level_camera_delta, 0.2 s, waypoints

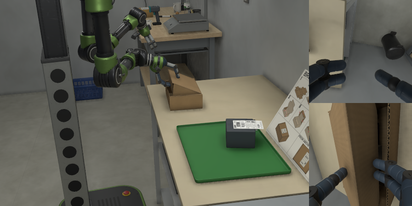R 57 651 1902, 62 78 3, -78 62 -5, 43, tips 0 -31 145, 12 30 146, -12 30 147. L -39 565 2249, 40 91 9, -22 0 97, 43, tips 0 30 129, 12 -30 130, -12 -30 130. Base. Camera 1589, -2 38 93, 100 5 0

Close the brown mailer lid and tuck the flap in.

R500506501499500521497t500502500i500499499m500500500 L500500500500500500501t500500500i500500500m500500500 B500500500
